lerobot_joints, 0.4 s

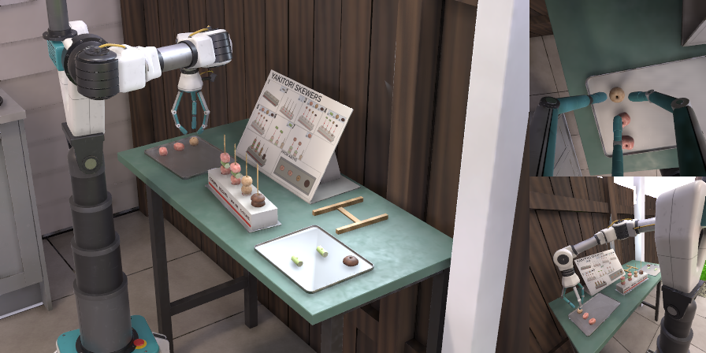R joints 87 -19 -108 59 -83 74 15, 416 293 64, 0 0 -100, -45 -89 1, 40, tips 0 -27 199, 23 13 199, -23 13 199. Torso joints 468. Base. Camera -357 -2137 1156, 35 82 -45, 92 -40 -1
{"j1.pos": 87.4, "j2.pos": -18.8, "j3.pos": -108.0, "j4.pos": 59.4, "j5.pos": -83.4, "j6.pos": 74.2, "j7.pos": 14.7, "grip.pos": 23, "thumb_x.pos": 0.0, "thumb_y.pos": -26.8, "thumb_z.pos": 199.1, "index_x.pos": 22.8, "index_y.pos": 13.4, "index_z.pos": 199.5, "middle_x.pos": -23.2, "middle_y.pos": 13.2, "middle_z.pos": 199.4, "t1.pos": 468.2, "forward.pos": 0.0, "left.pos": 0.0, "turn_left.pos": 0.0}

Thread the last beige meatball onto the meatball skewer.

{"j1.pos": 84.0, "j2.pos": -19.5, "j3.pos": -110.0, "j4.pos": 56.9, "j5.pos": -85.0, "j6.pos": 71.6, "j7.pos": 14.1, "grip.pos": 23, "thumb_x.pos": 0.0, "thumb_y.pos": -26.1, "thumb_z.pos": 199.1, "index_x.pos": 22.1, "index_y.pos": 13.2, "index_z.pos": 199.4, "middle_x.pos": -23.6, "middle_y.pos": 13.4, "middle_z.pos": 199.4, "t1.pos": 468.1, "forward.pos": 0.0, "left.pos": -0.1, "turn_left.pos": 0.0}
